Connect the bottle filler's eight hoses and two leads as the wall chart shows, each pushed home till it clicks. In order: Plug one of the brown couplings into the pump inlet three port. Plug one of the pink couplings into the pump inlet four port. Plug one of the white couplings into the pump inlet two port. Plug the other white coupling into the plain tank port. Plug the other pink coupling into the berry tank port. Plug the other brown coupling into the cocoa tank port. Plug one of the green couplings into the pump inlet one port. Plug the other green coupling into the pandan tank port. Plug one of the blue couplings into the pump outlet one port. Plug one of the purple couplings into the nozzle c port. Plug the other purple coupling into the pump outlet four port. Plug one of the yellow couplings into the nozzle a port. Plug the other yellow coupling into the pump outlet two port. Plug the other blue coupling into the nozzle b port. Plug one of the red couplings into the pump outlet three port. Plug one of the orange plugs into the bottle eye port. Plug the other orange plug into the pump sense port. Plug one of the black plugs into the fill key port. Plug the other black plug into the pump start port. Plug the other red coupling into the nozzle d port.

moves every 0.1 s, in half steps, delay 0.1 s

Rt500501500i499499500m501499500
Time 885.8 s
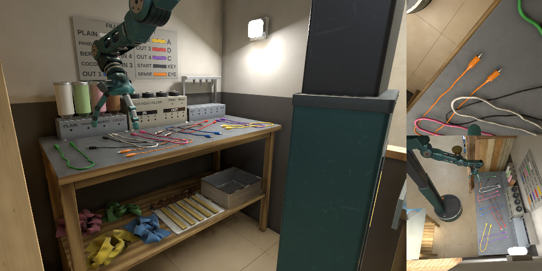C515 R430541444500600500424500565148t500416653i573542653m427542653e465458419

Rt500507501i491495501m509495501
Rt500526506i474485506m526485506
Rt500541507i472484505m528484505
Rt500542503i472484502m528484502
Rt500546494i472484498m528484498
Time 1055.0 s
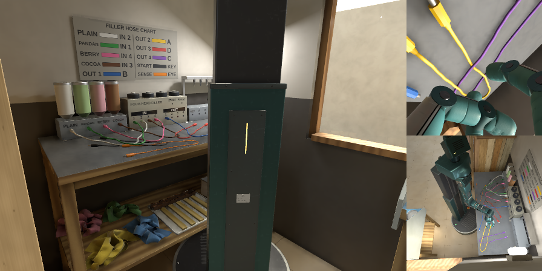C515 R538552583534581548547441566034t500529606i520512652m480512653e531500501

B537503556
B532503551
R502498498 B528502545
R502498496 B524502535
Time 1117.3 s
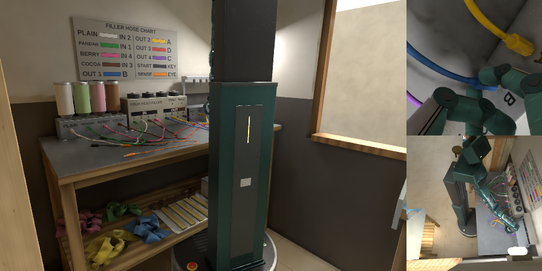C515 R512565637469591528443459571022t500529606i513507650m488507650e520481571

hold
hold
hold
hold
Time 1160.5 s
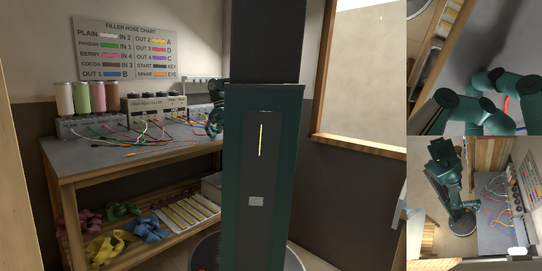C515 R515574522478594526441466573011t500529606i506503646m495503646e563500476

R562500558502502498500
R564500558500502498500
R564500556
R564500556502502498500
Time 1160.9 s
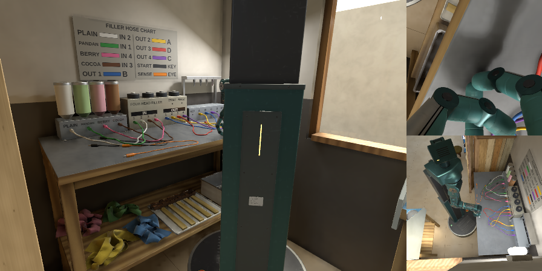C515 R529574535478594526442466574011t500529606i506503646m495503646e558500473

R564500556
R564500556
R566500556
R566500556
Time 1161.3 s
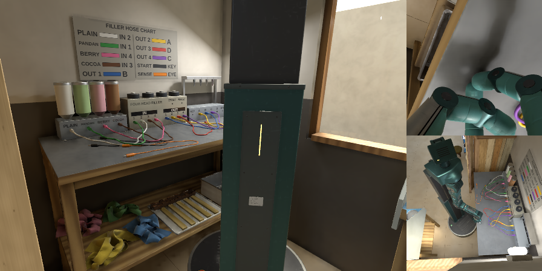C515 R543575546478594527442466574011t500529606i506503646m495503646e553501479

R566500554
R566498554
R566498554
R566500554
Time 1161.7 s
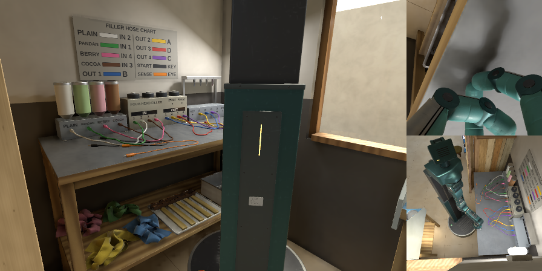C515 R558574559478594527442465574011t500529606i506503646m495503646e553501490

R564500554
R564500554
R564500554
R566500554
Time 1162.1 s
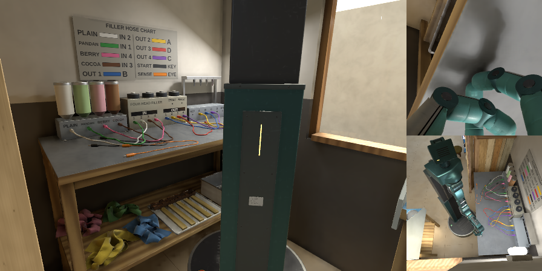C515 R572575570478594527442465574011t500529606i506503646m495503646e557499504

R566498554
R564498554
R562500554
R554500546
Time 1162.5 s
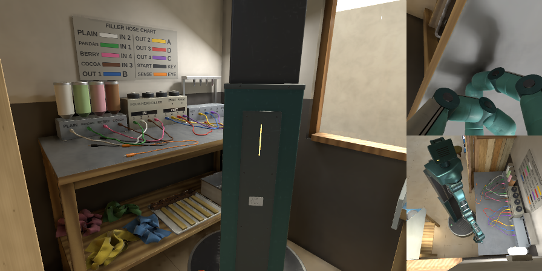C515 R586574582479594527442465574011t500529606i506503646m495503646e565493520

R543500534
R523500519
hold
hold
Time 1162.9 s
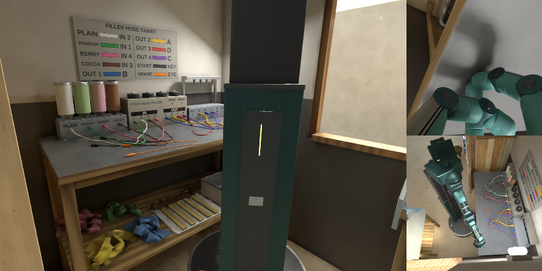C515 R594575589479594527442466574011t500529606i506503646m495503646e572484532

R498500498
hold
hold
R500496500
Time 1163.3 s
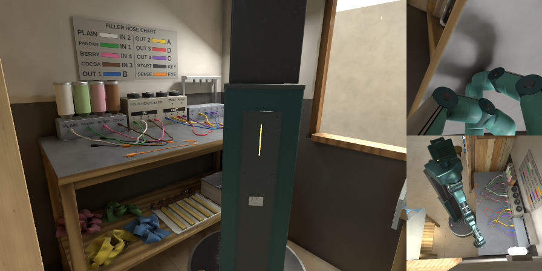C515 R594574588479594527442466574011t500529606i506503646m495503646e572485532

R500492500
hold
hold
hold
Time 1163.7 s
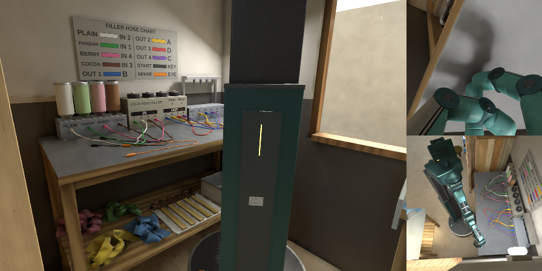C515 R594573588479594527442466574011t500529606i506503646m495503646e572485531

hold
Ri515508507m485509507
hold
Ri514508506m486508506
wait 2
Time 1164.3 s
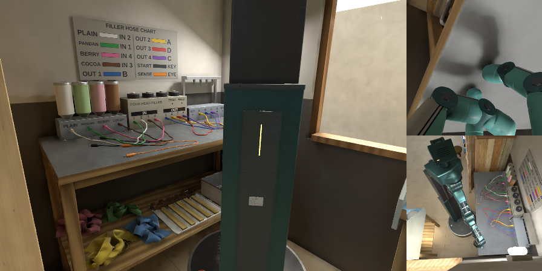C515 R594574588479594527442466574031t500529606i518510652m482510652e572485531

hold
hold
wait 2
R500474500502500502500
R496450498504500504500
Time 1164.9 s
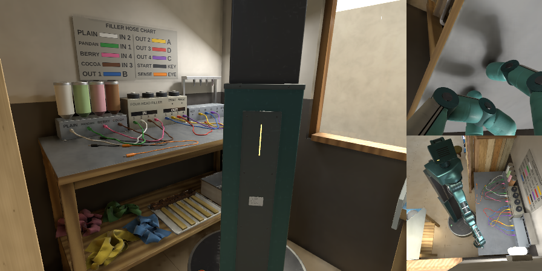C515 R594573588479594527442466574034t500529606i520512653m480512653e572485531

R480438489508500506500
R457438478512500508500
R427452467514500511500
R405468460514500513500
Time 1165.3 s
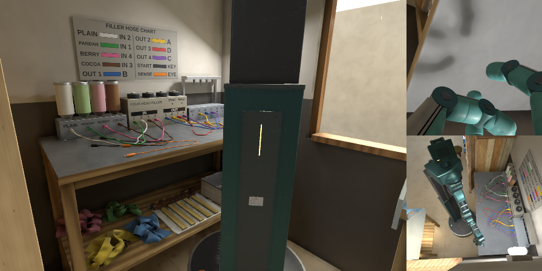C515 R587560586475591534444458572034t500529606i520512653m480512653e568492521

R398476456514502513500
R398480452514502511500
R400484448512500510500
R400486444510500508500
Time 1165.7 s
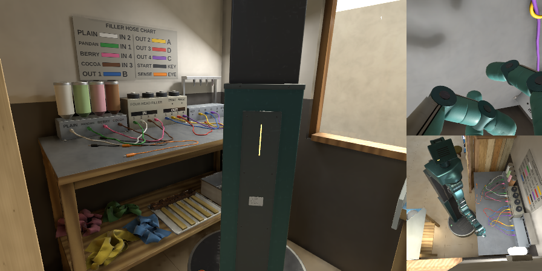C515 R565554576469585543449447567034t500529606i520512653m480512653e558499502

R404488442506500506500
R406492436504500506500
R408496433504500504500
R411500431
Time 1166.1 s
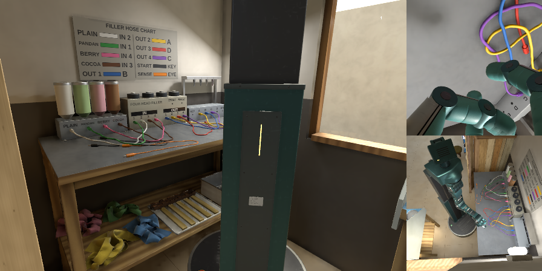C515 R544552563466582547451442565034t500529606i520512653m480512653e552501484

R413502427500500502500
R415504425498500502500
R419506423496500500500
R421508421492500498500
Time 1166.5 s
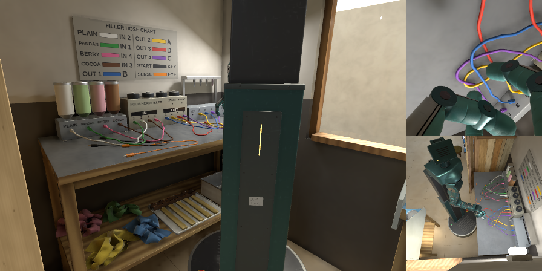C515 R525552547466582547451442566034t500529606i520512653m480512653e557499470

R423512419490500496500
R425516417488500494500
R429520413486498491500
R433522411484498489500
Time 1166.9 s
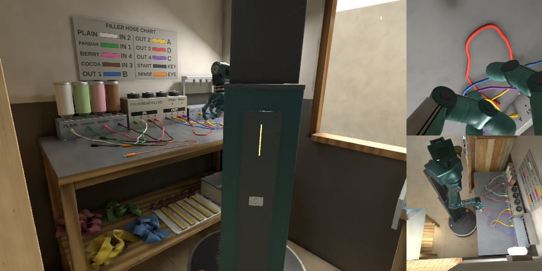C515 R509555529471586541449449570034t500529606i520512653m480512653e566499472

R437524412482500489500
R441524416482500489500
R452520432484500491500
R466514453488500494500
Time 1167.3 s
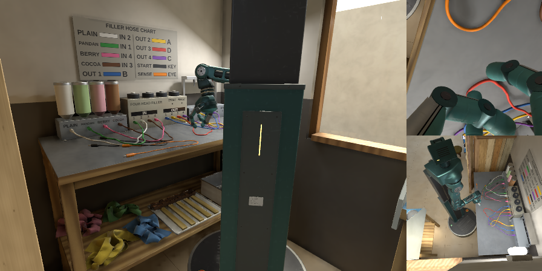C515 R497560510478592532446462575034t500529606i520512653m480512653e563500481

R481508475
hold
hold
hold
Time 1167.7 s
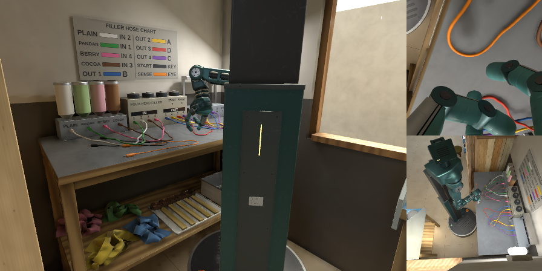C515 R494562505480594528445466576034t500529606i520512653m480512653e559501484

hold
hold
R498500502
hold
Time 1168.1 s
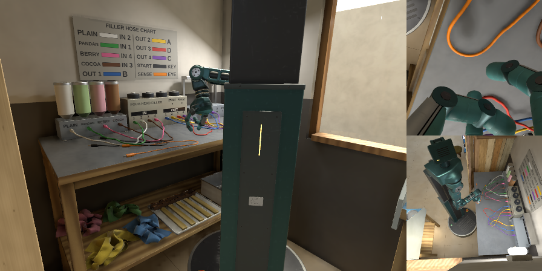C515 R493562505480594528445466576034t500529606i520512653m480512653e559501484

hold
hold
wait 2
R502516496500496500500
R504532492500492500500
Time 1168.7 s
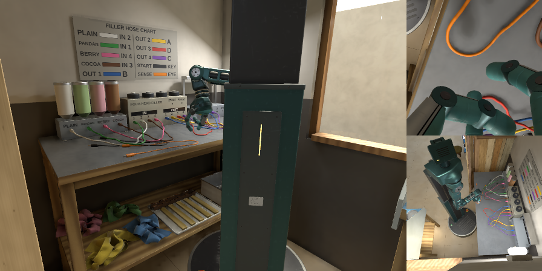C515 R493562505480594528445466576034t500529606i520512653m480512653e558501484

R506542490500490500500
R506542492500492500500
R504536494
R502528498
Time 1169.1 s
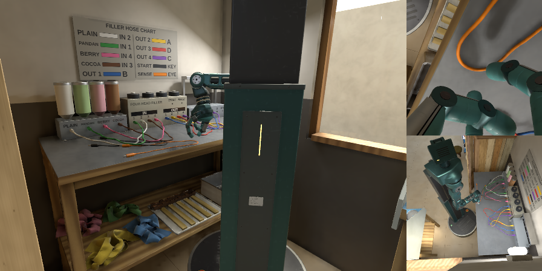C515 R494570504479594527440466573034t500529606i520512653m480512653e559501484

R500514500
R500504500
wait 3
Ri492495500m508495500
Ri478488489m522487489
